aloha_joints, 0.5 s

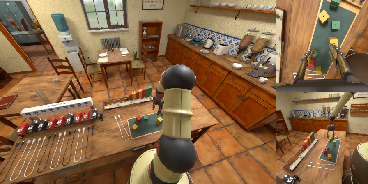R joints 45 6 37 98 1 38 -135, 387 -355 163, 1 0 -100, -100 2 -1, 58. Torso joints 250. Base. Camera 40 137 947, 58 -45 -68, -61 -79 0
[0.789, 0.102, 0.654, 1.707, 0.015, 0.669, -2.350, 0.44, 0.250, 0.000, 0.000, 0.000]

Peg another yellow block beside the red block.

[0.889, 0.071, 0.699, 1.780, 0.001, 0.594, -2.502, 0.44, 0.250, 0.000, 0.000, 0.000]
